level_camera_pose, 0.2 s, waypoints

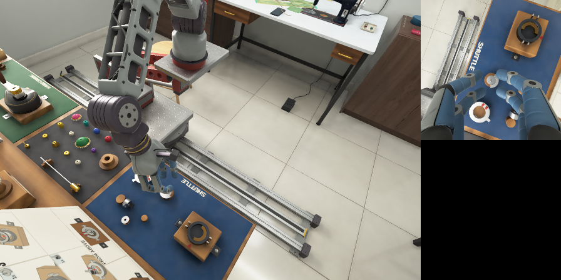R -74 556 297, 34 94 -7, -22 1 -97, 23, tips 18 -22 146, 18 17 145, -18 17 145, -18 -17 145. Camera 1426, 7 77 63, 100 -9 0
R482639324534594493478501403023t500500500i500500500m500500500r500500500

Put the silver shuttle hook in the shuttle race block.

R482641324534594492478500403030t500498501i500506501m500506501r500494501
